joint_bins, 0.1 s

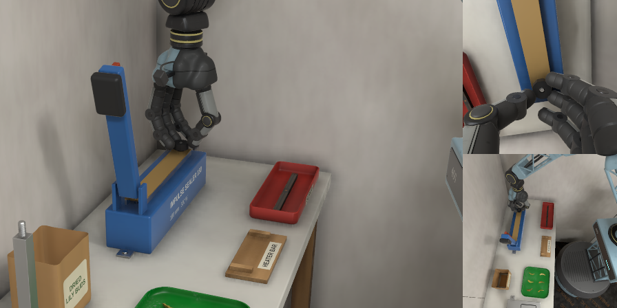R joints 18 34 -13 106 11 42 -13, 628 -298 928, 0 0 -100, 92 -40 0, 16, tips 0 -18 175, 30 17 177, 0 22 179, -30 9 175. Torso joints 490. Base. Camera 430 1016 1428, 8 -92 -37, -99 -10 3

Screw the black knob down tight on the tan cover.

120 129 119 130 136 127 160 3 128 128 128 128 128 128 128 128 128 128 128 128 128 128 128 128
